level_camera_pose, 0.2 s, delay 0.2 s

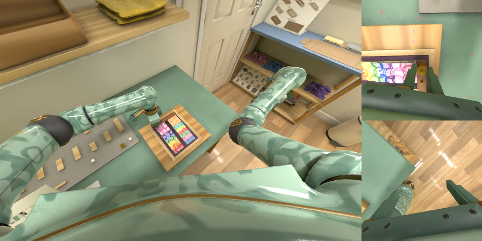R 412 518 375, 0 100 0, 99 0 11, 110. L -136 564 321, 0 100 0, -42 0 91, 24. Base. Camera 636, 0 86 52, 100 0 0
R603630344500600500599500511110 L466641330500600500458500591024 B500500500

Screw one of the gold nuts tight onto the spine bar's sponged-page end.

L466641330500600500458500591039
